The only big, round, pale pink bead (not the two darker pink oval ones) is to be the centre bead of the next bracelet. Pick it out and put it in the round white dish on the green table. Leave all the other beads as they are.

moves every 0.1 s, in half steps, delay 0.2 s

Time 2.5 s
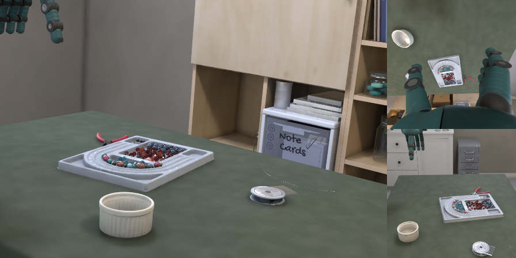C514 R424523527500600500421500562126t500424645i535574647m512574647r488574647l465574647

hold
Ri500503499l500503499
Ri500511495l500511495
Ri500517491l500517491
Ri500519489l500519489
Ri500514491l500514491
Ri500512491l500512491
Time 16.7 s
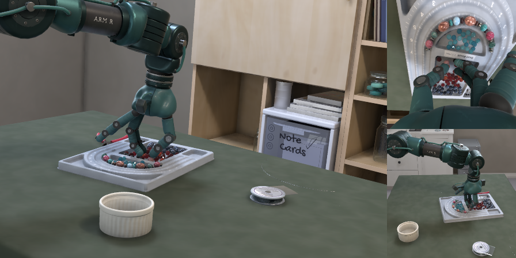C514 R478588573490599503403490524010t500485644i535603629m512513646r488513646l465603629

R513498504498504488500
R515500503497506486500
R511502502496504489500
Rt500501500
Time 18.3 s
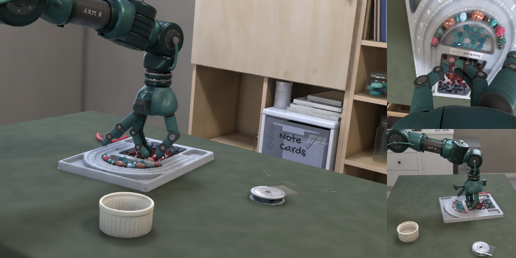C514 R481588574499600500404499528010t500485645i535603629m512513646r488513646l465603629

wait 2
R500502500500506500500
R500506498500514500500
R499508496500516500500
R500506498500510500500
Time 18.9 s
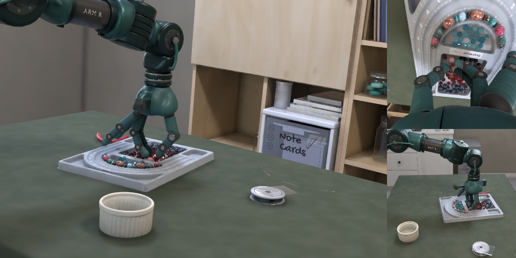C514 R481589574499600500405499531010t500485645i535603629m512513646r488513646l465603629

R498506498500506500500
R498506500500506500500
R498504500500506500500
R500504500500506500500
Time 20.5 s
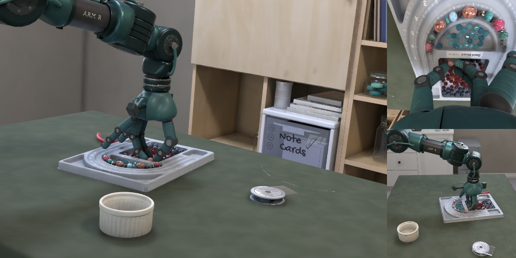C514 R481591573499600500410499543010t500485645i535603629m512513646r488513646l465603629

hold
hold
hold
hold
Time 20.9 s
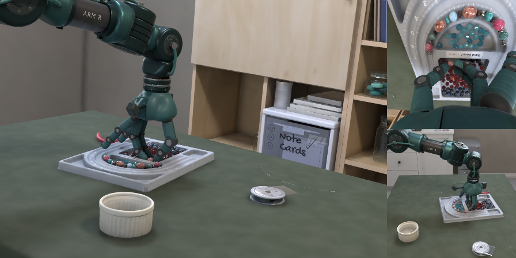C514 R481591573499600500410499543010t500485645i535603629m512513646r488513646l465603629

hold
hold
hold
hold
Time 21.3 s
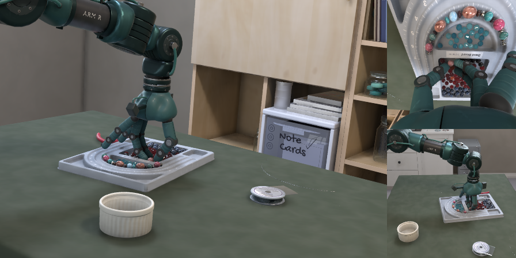C514 R481591573499600500410499543010t500485645i535603629m512513646r488513646l465603629

hold
hold
hold
hold
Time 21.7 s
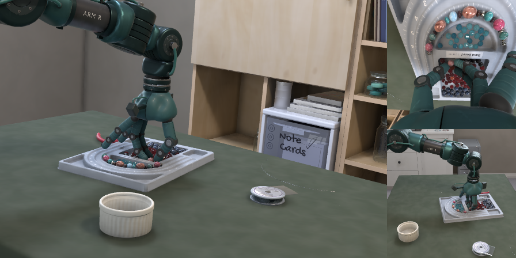C514 R481591573499600500410499543010t500485645i535603629m512513646r488513646l465603629

hold
hold
hold
hold
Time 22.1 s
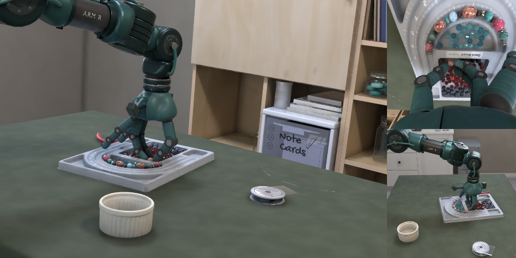C514 R481591573499600500410499543010t500485645i535603629m512513646r488513646l465603629

hold
hold
hold
hold
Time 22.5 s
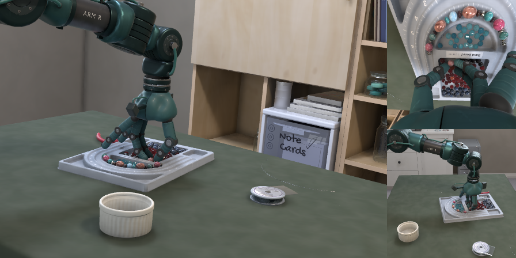C514 R481591573499600500410499543010t500485645i535603629m512513646r488513646l465603629

hold
hold
hold
hold
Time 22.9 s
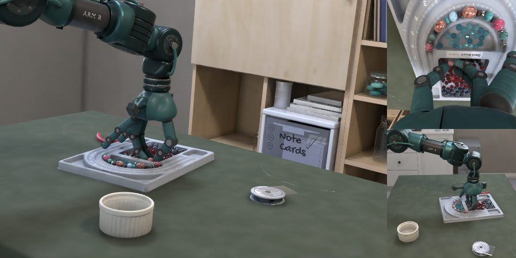C514 R481591573499600500410499543010t500485645i535603629m512513646r488513646l465603629

hold
hold
hold
hold
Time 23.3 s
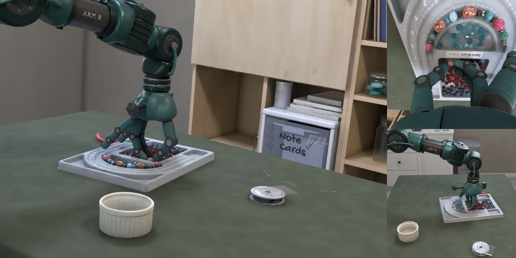C514 R481591573499600500410499543010t500485645i535603629m512513646r488513646l465603629

hold
hold
hold
Rt500503500m500498500r500498500
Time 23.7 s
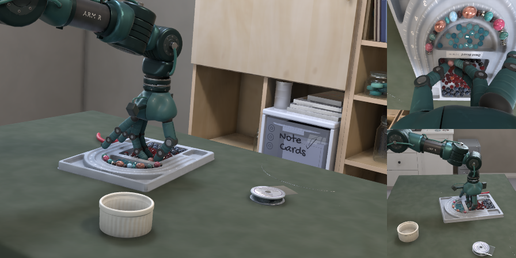C514 R481591573499600500410499543010t500485645i535603629m512513646r488513646l465603629

Rt500502499m500499500r500499500
Rt500503499i500497503m500498500r500498500l500497503
Rt500503499i500494505l500494505
Rm500498499
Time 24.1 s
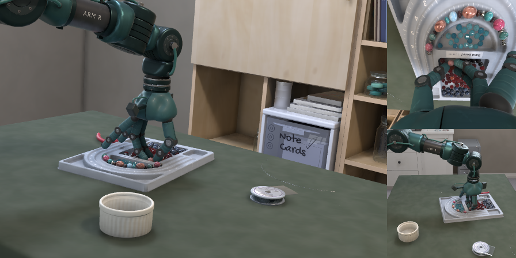C514 R481591573499600500410499543008t500486644i535603629m512513647r488512646l465603629

Rr500499499
Ri500496503m500497499l500496503
Rl500496503
Ri500497502
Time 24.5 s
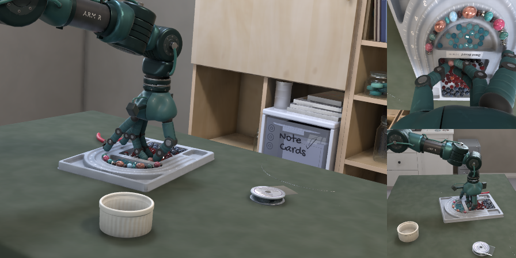C514 R481591573499600500410499543006t500487644i535596634m512512646r488511646l465596634

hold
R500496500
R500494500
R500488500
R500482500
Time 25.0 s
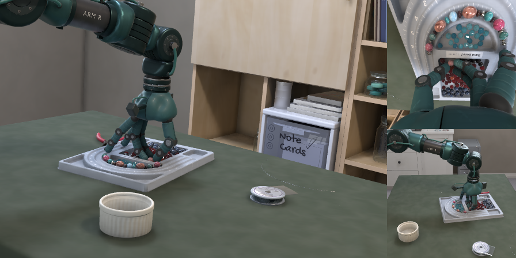C514 R481591573499600500410499543006t500487644i535593636m512512646r488510645l465593637

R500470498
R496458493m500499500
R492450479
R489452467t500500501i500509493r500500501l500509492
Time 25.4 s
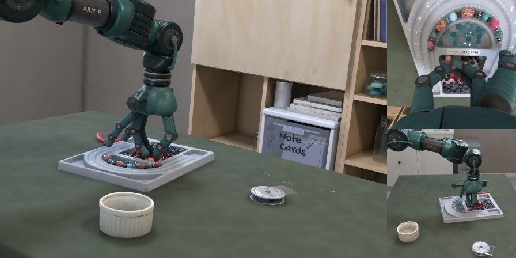C514 R481587573500600500410499543004t500488644i535593636m512510646r488510645l465593637

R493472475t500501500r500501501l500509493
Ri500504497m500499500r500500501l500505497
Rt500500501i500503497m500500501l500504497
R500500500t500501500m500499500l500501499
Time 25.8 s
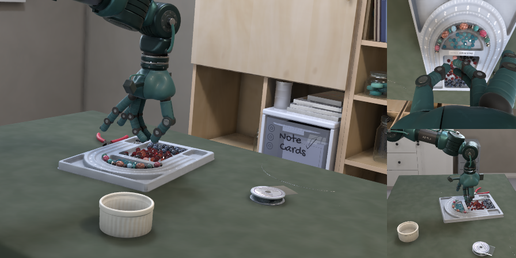C514 R479578569500600501410499543004t500488644i535599632m512510646r488511646l465599632

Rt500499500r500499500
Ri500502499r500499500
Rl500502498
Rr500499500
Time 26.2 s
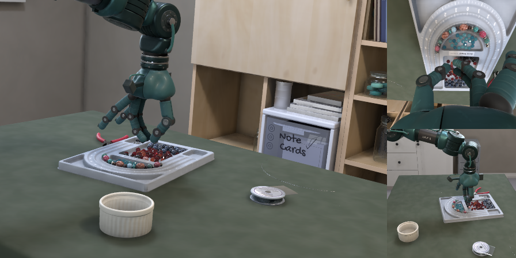C514 R479579568499600500410499543003t500489644i535602629m512510646r488511647l465601631

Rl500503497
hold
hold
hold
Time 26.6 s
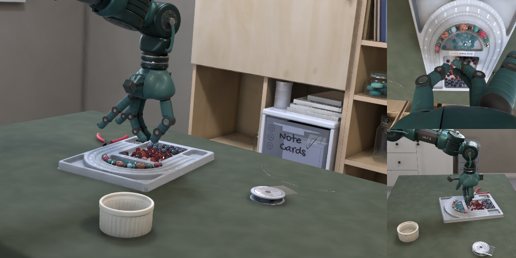C514 R479578568499600500410499543004t500488644i535603629m512510646r488510647l465601631

Rt500501500
Rt500499500m500502500r500502500
R500500502500506500500t500497500m500504500r500504500
R503502504502512502500
R504504507505520503500
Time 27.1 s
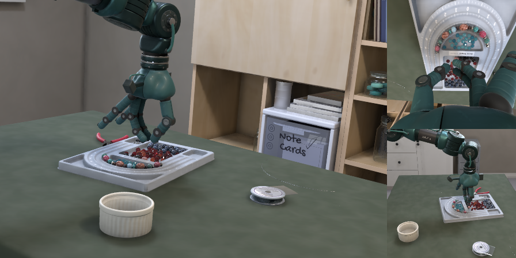C514 R479578568499600500410499543004t500488644i535603629m512510646r488510647l465600631

R505504507505526503500
R504504509505532503500
R504506511505534505500
R505508513505534505500
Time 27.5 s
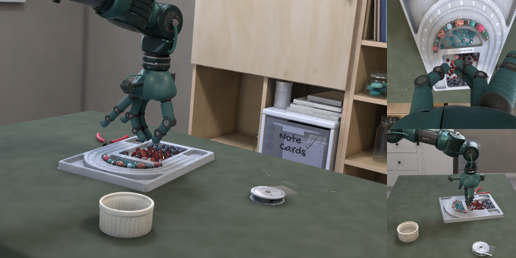C514 R480579570498600503418497557010t500485644i535603629m512513646r488513647l465600631

R505510513505534505500
R505510515507534505500
R507510513507536505500
R507510513507536505500
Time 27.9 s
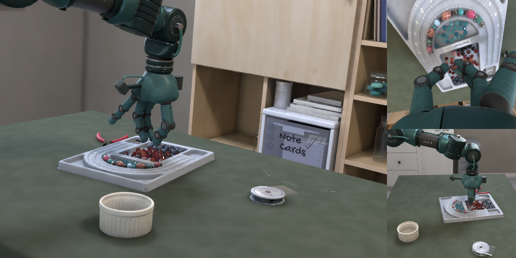C514 R481580573496600507432493573010t500485644i535603629m512513646r488513647l465600631

R507514513505534505500
R504514511505534503500
R504514507507534503500
R501510506507532503500
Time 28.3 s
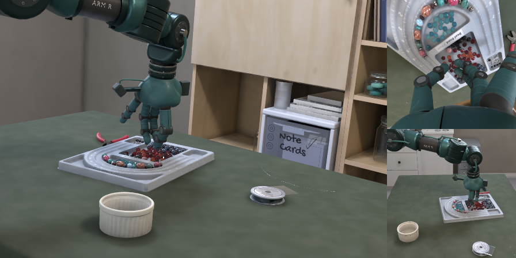C514 R482583576495599512456487589010t500485644i535603629m512513646r488513647l465600631

R502510502505530505500
R500508502505524503500
R502508500502518502500
R500502500502510502500
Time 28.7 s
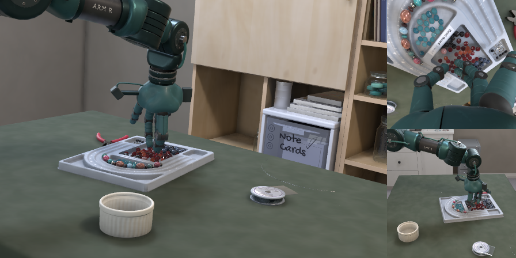C514 R482585577496599517475483595010t500485644i535603629m512513646r488513647l465600631

R500502500
R500500500500500500500
hold
hold
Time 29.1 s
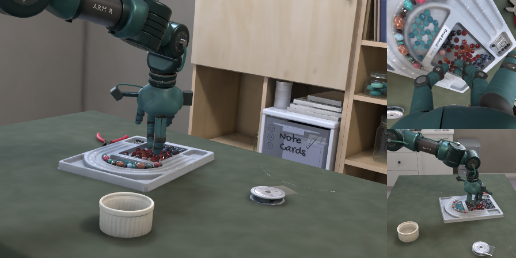C514 R483586577497598519484481597010t500485644i535603629m512513646r488513647l465600631

R502506498504500501500
R501512496508500500500
R501512494
R500508498
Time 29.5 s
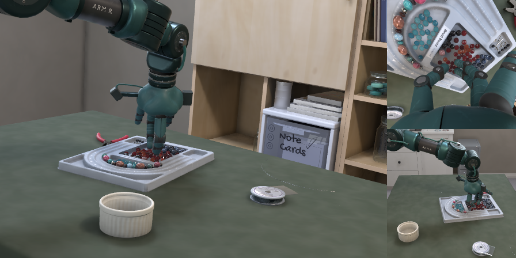C514 R483587577496598520483479596010t500485644i535603629m512513646r488513647l465600631

R500504498
R501502496
R501500494
hold
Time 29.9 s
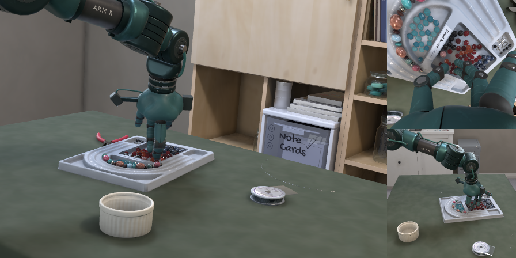C514 R483588576497597522483478596010t500485644i535603629m512513646r488513647l465600631

R501500496
R501500496
R501500496
R499500496
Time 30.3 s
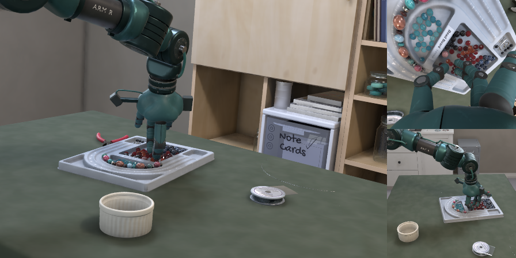C514 R483589575497597522483478596010t500485644i535603629m512513646r488513647l465600631

R501500496
R501500496
R501500496
hold
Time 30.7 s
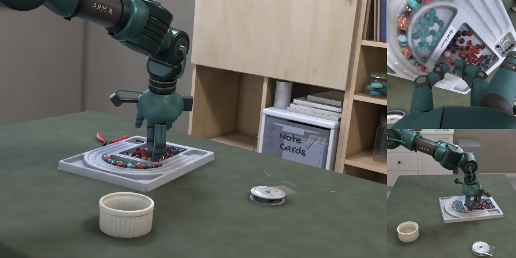C514 R483588574497597522483478596010t500485644i535603629m512513646r488513647l465600631

R500500498
hold
R500496500
R500494502500496500500
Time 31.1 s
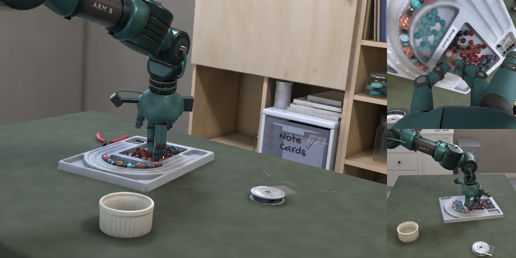C514 R483588574497597522483478596010t500485644i535603629m512513646r488513647l465600631

R498492502500484498500
R496494501499472496500
R494494501499466494500
R494496501498466492500
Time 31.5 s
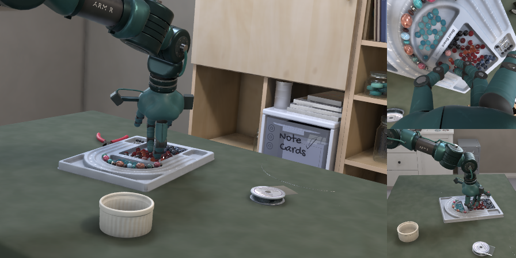C514 R483587574496598522476478595010t500485644i535603629m512513646r488513647l465600631

R496496503498464492500
R496496501499464494500
R496496501497464495500
R494494501498464492500
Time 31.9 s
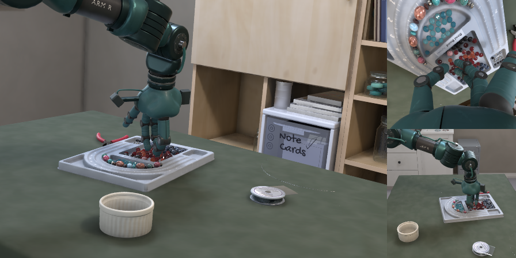C514 R482586574496598520455480587010t500485644i535603629m512513646r488513647l465600631

R495496503498464492500
R496498501499466494500
R496500501497466495500
R496498501499464494500
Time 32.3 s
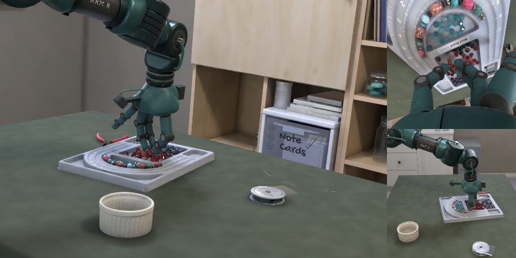C514 R481585574496598517430485570010t500485644i535603629m512513646r488513647l465600631

R495498503498464492500
R494500501498464492500
R494502501498464492500
R496502501499464494500
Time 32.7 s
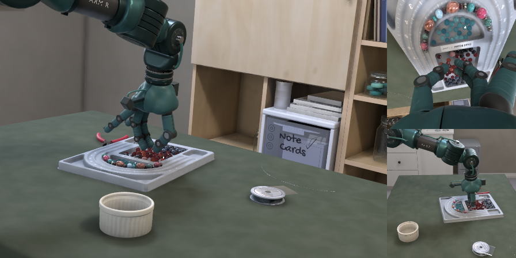C514 R480585575496599515414489550010t500485644i535603629m512513646r488513647l465600631

R495500503497464495500
R494502501496466493500
R494502501498466492500
R496502501499464494500
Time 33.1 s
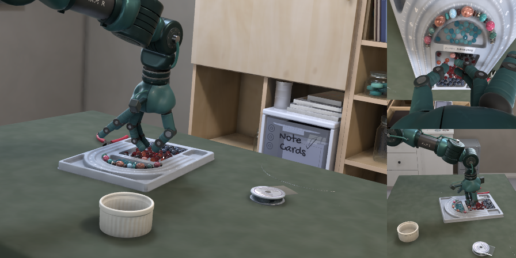C514 R479585575497599513405493529010t500485644i535603629m512513646r488513647l465600631

R496502501499464494500
R496502501499466494500
R496500501499480496500
hold
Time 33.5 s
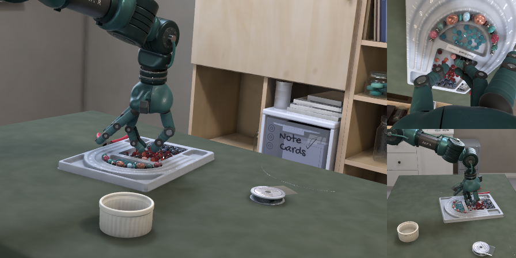C514 R478586575498599511400498504010t500485644i535603629m512513646r488513647l465600631

hold
R500500500500500500500
hold
R500504500500492498500
R498508502498480498500
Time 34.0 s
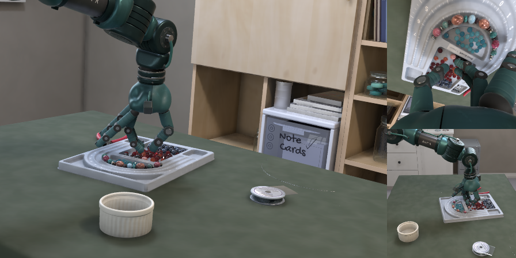C514 R478586575499599511400500495010t500485644i535603629m512513646r488513647l465600631

R498512502498476500500
R500512502
hold
R502504500
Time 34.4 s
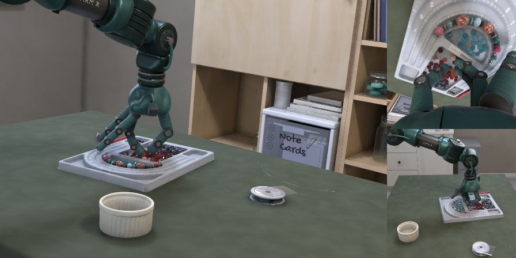C514 R477588575498600510401500483010t500485644i535603629m512513646r488513647l465600631

R502502500
R504502501
R504500501
R504500501
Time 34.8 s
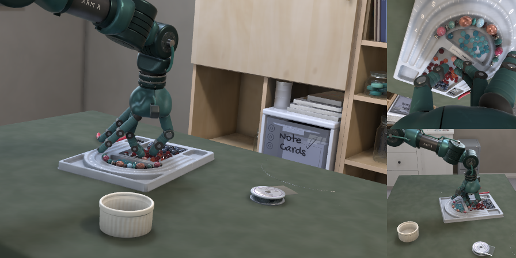C514 R478588575498599510402500483010t500485644i535603629m512513646r488513647l465600631

R504500501
R504500501
R504500499
R504500499
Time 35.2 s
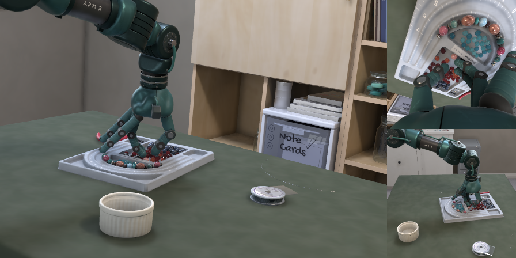C514 R479589576498600510402500483010t500485644i535603629m512513646r488513647l465600631

R504500501
R504500501
hold
hold
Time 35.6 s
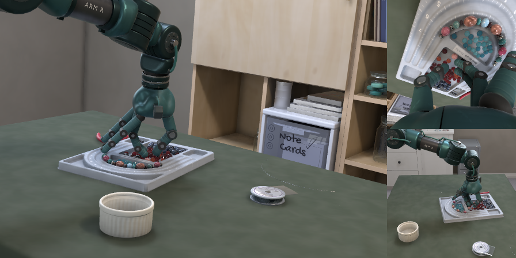C514 R480588576498600510402500483010t500485644i535603629m512513646r488513647l465600631

hold
hold
hold
hold
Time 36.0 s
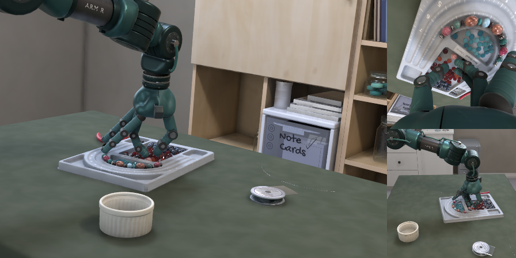C514 R480589576498599510402500483010t500485644i535603629m512513646r488513647l465600631

hold
hold
hold
hold
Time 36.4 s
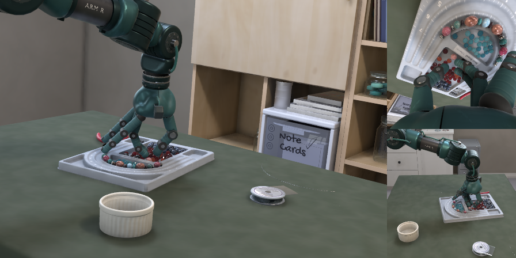C514 R480589576498599510402500483010t500485644i535603629m512513646r488513647l465600631

hold
hold
hold
hold
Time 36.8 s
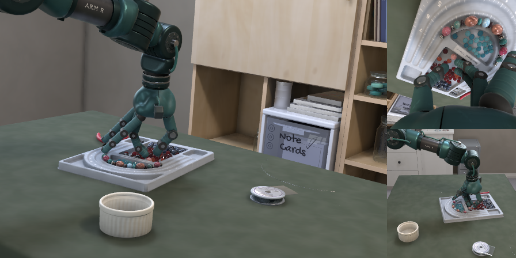C514 R480589576498599510402500483010t500485644i535603629m512513646r488513647l465600631

hold
R500498500500498500500
R498496502500486500500
R496492503502472500500
R496494499502464500500
R497494496500464500500
